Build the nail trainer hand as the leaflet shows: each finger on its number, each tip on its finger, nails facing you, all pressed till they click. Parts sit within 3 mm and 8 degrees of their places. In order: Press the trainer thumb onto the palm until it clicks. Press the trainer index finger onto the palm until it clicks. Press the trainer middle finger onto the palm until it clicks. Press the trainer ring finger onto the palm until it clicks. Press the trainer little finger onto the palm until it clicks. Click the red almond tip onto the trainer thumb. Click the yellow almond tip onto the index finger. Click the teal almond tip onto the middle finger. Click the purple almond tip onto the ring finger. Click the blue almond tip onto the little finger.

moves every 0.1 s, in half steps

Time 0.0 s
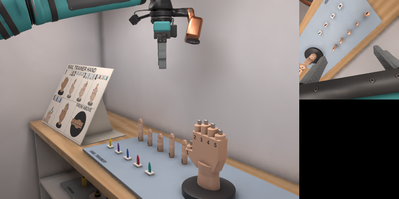C511 R508518477500600500501500600110

R498498498
R498504498500490500500
R498512498500474500486
R496524499500452500500
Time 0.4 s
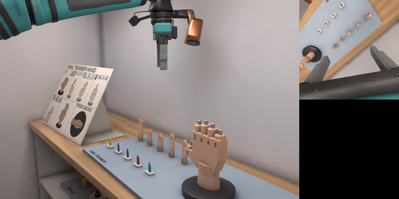C511 R508519477500600500492500600096

R494536499500434500481
R494550499500424500500
R494562499500420500481
R496568499502420500500
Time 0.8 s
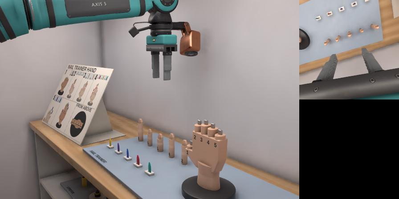C511 R507529477500600500449500586058

R496570499502418500480
R496570499502418500500
R494570499500418500500
R494570499500418500500
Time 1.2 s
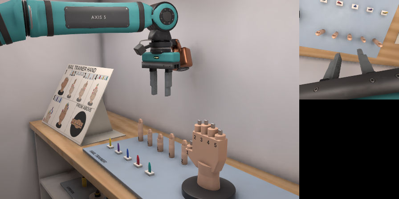C511 R507542477499600500414500551038

R494570499500418500500
R496568499502420500500
R498566498502420500497
R498560498502420500500
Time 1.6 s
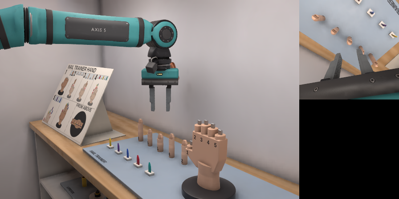C511 R506554477500600500400500504035

R498554498500418500500
R498544498500424498500
R498534498500432498500
R498526498500446500500
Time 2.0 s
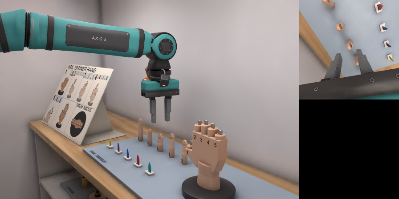C511 R506562477500600500408500460035

R498518500500460500500
R498512500500474500500
hold
hold
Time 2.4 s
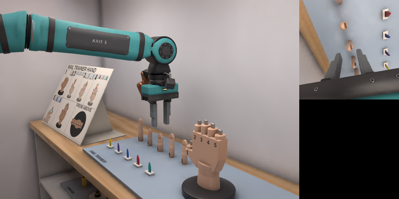C511 R506564477500600500416500446035

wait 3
R498496498
R497494496
hold
hold
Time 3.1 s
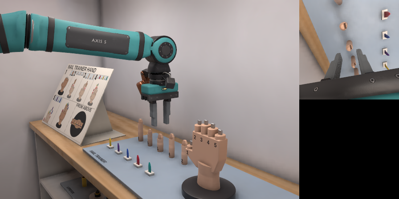C511 R506564477500600500415500447035

hold
R498514498
R496530499
R496548499
R498554498
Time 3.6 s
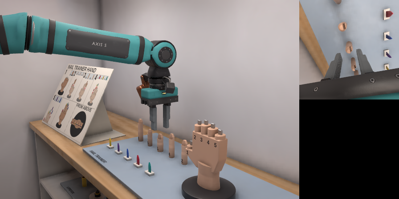C511 R506567477500600500415500447035

R498554498
R498546498
R498532498
R498518498
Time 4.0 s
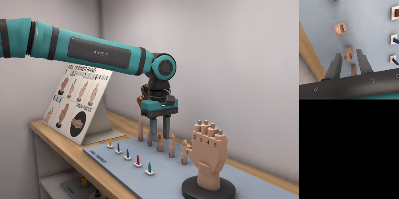C511 R506577477500600500415500447035

R498508498
hold
hold
R498498500500500500465
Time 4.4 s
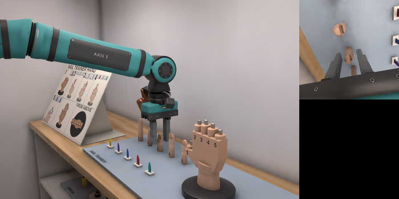C511 R506578477500600500415500447035

hold
hold
R500498498
hold
hold
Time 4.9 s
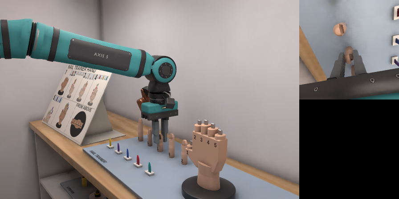C511 R506578477500600500415500447019

R498476498
R498452498
R500418492
R505398481
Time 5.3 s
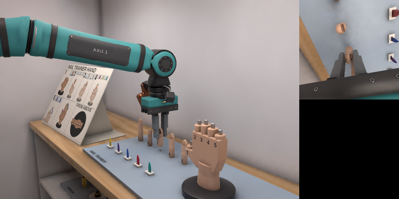C511 R506574477500600500415500447019

R510390457
R516396436
R525410416
R530426401
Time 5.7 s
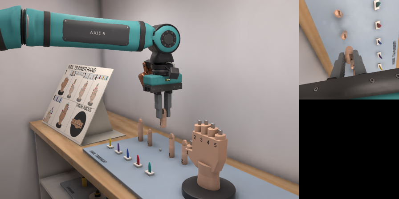C511 R509554468500600500416500446019

R532440390
R533450384
R535462382
R536470379
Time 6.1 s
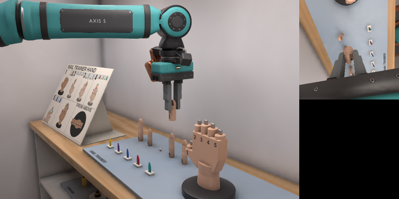C511 R515545448500600501416500446019

R536480379
R535486384
R530494399
R525502418
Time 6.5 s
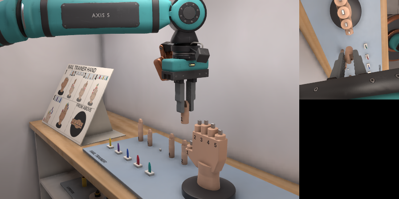C511 R520542431500600501416500446019

R516514444
R509520470
R502516487
hold
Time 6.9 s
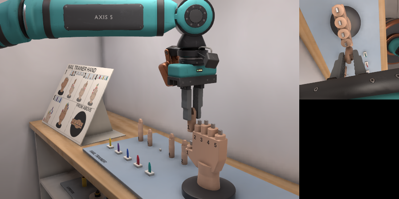C511 R523545421500600500415500447019

hold
hold
R498510500
R500520502
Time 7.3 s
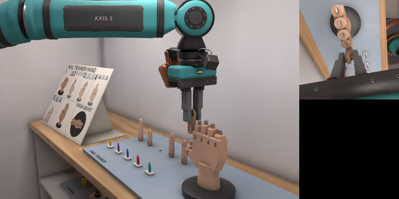C511 R523546421500600500415500447019

R500526502
R498526502
R498520500
R498516500
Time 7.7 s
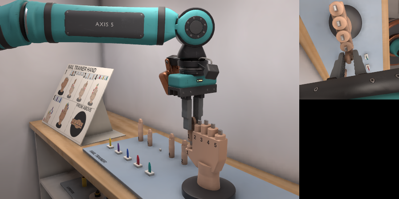C511 R524550421500600500415500447019

R498514500
R498514500
R498514500
hold
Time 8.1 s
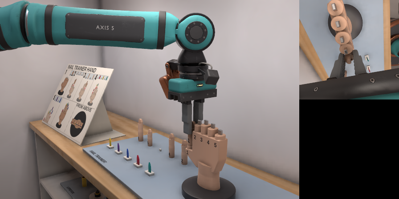C511 R524553421500600500415500447019

hold
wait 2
R498508498
R498516498
R498518498
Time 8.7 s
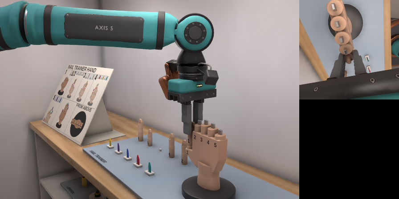C511 R524553421500600500415500447019

hold
R500510498
R500502498
R498498498
R498496498
R498494498
hold
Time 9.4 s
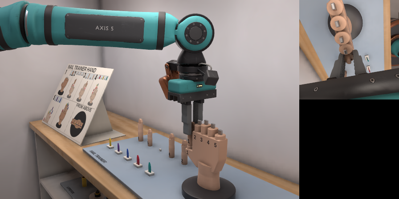C511 R524553421500600500416500447019

hold
R498494498500500500517
hold
R498496500
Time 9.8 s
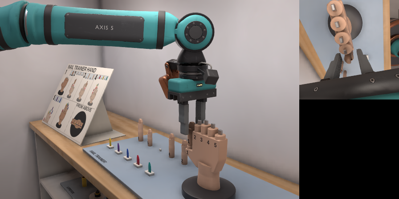C511 R524553421500600500416500447036

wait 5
R498498500
hold
hold
R498476500
R498454500
R497440505
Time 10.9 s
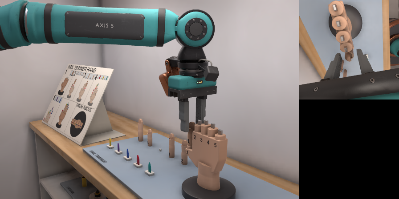C511 R524550421500600500416500447036

R498444511
R496462533
R497484560
R494510589
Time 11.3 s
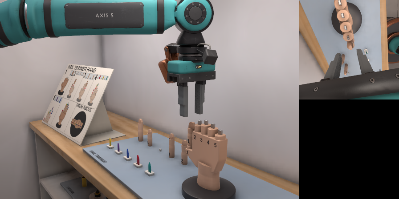C511 R523543426500600500416500447036

R494532607
R492556609
R494572599
R494582574
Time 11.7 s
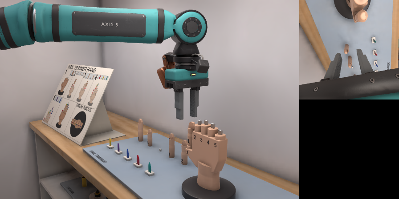C511 R523551444500600499415499447036

R497580549
R497566525
R498548511
R496526503
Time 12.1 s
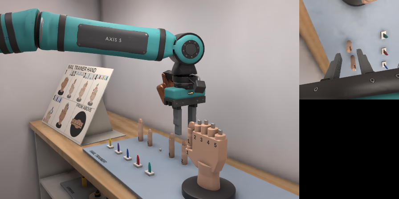C511 R522564451500600499415499447036

hold
R498500498
hold
hold
hold
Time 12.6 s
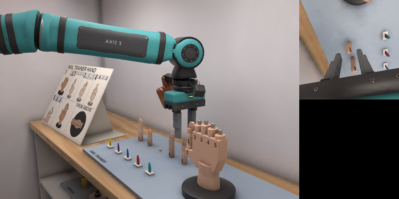C511 R522565451500600500416500447036

R498514500
R498532500
R498544500
R500544498
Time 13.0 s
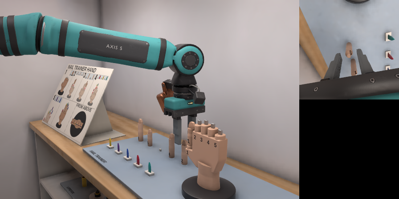C511 R522571451500600500416500447036

R498534498
R498522498
R498510500
hold
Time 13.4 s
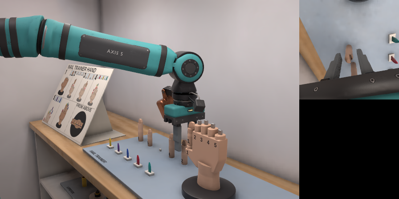C511 R522575451500600500416500447036

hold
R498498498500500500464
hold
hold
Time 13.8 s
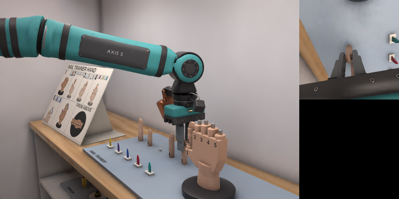C511 R522575451500600500416500447017

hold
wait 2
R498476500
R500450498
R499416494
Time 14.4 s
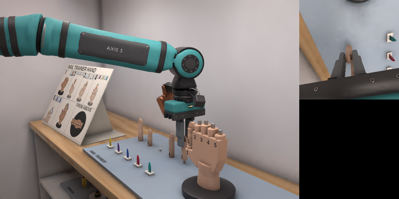C511 R522570451500600500416500446017

R500394488
R501382475
R502380459
R505384442
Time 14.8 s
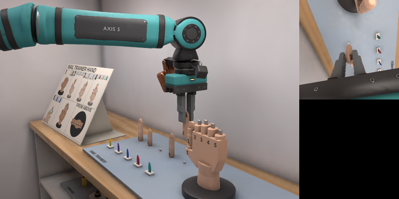C511 R523550446500600500416500446017

R507390429
R509400417
R509408409
R511420404
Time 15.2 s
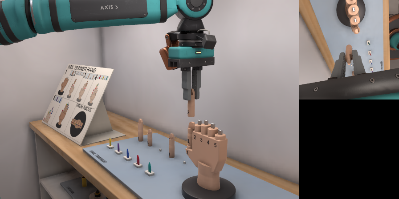C511 R525533432500600501416500446017

R511432404
R510452415
R507470429
R503492453
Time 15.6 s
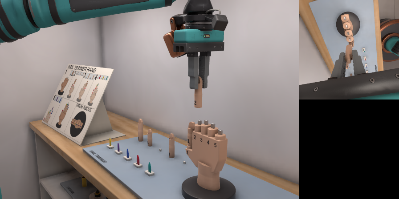C511 R527526419500600501416500446017

R501508473
hold
hold
hold
hold
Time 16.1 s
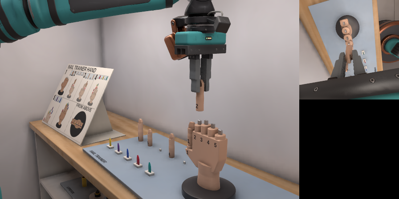C511 R527527416500600500416500447017

R498510500
R498522500
R498528500
R498526500
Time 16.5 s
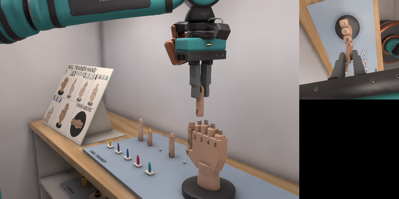C511 R527531416500600500415500447017

R498520500
R498516500
R498514500
R498512500
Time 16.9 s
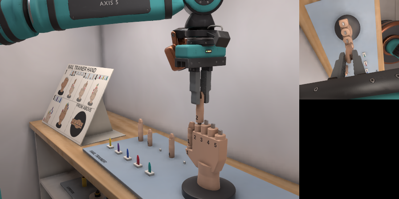C511 R527534416500600500416500447017

R498508500
hold
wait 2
R498508500
R498516500
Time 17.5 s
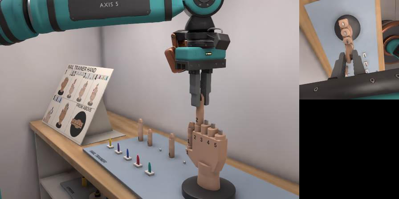C511 R527535416500600500416500447017

R498518500
hold
R498510500
R498504500
R498498500
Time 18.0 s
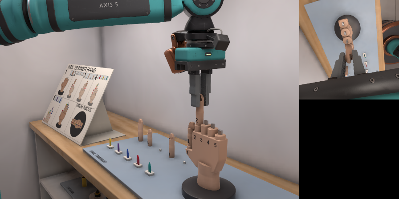C511 R527535416500600500415500447017

R496496501
hold
hold
R496496501500500500519
hold
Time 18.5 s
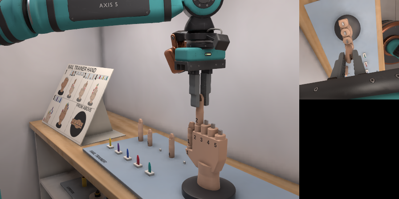C511 R527535416500600500416500446029

hold
hold
R500498500
hold
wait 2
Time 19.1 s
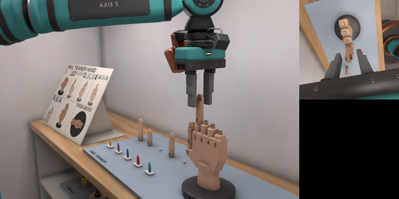C511 R527535416500600500416500447036

R498474500
R496452501
R495436505
R492440512
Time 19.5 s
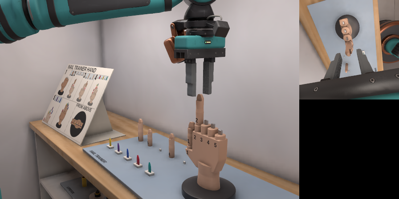C511 R527528416500600500416500447036

R484460534
R473484560
R460508589
R451524607
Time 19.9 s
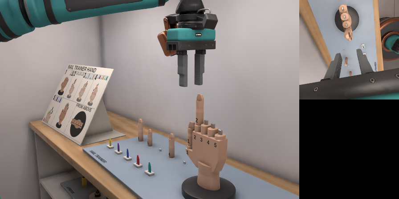C511 R523525425500600500415500447036

R448536616502500500500
R447540618
R447544618
R447546618502500502500
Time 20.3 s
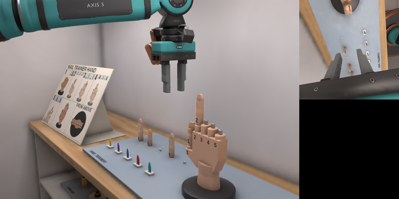C511 R513533448500600500415500447036

R447548618504500501500
R449550617
R448552616504500501500
R448552616504500501500
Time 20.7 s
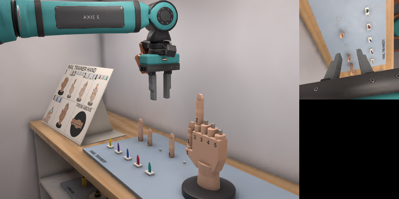C511 R506541465500600501415500447036

R448554616505500503500
R448556614
R450558613
R451558609
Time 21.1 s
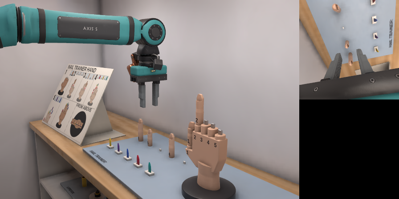C511 R496552488498600502415500447036

R455556598
R461552583
R472544556
R484536532
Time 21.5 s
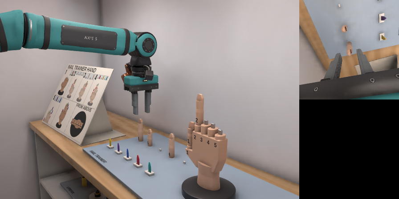C511 R490561501498600502415500447036

R492522512
R496510503
hold
R500498498502500500500
